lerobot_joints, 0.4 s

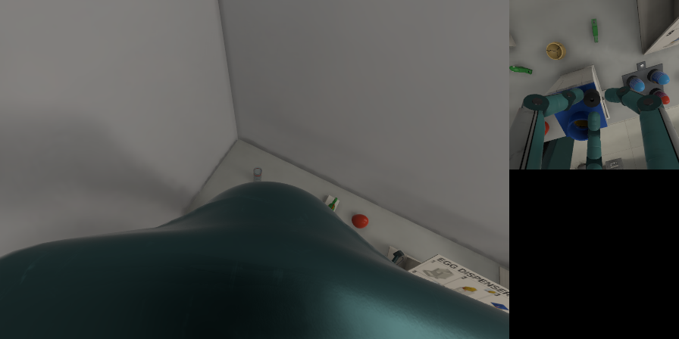R joints 97 28 60 35 -103 63, 87 -435 160, 0 -7 -100, -93 -37 3, 34, tips 0 -26 152, 22 13 152, -22 12 152. Torso joints 840. Base. Camera 90 9 962, 42 6 -91, 15 -99 0
{"j1.pos": 97.3, "j2.pos": 27.7, "j3.pos": 59.8, "j4.pos": 35.4, "j5.pos": -103.3, "j6.pos": 62.9, "grip.pos": 23, "thumb_x.pos": 0.0, "thumb_y.pos": -25.8, "thumb_z.pos": 152.1, "index_x.pos": 22.2, "index_y.pos": 12.8, "index_z.pos": 152.0, "middle_x.pos": -21.6, "middle_y.pos": 12.5, "middle_z.pos": 152.3, "t1.pos": 839.6, "forward.pos": 0.0, "left.pos": 0.0, "turn_left.pos": 0.0}

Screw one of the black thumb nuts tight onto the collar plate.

{"j1.pos": 91.3, "j2.pos": 38.5, "j3.pos": 40.7, "j4.pos": 10.9, "j5.pos": -114.1, "j6.pos": 16.7, "grip.pos": 23, "thumb_x.pos": 0.0, "thumb_y.pos": -25.9, "thumb_z.pos": 152.1, "index_x.pos": 22.6, "index_y.pos": 12.5, "index_z.pos": 152.0, "middle_x.pos": -22.0, "middle_y.pos": 12.5, "middle_z.pos": 152.4, "t1.pos": 839.6, "forward.pos": 0.1, "left.pos": 0.0, "turn_left.pos": 0.0}
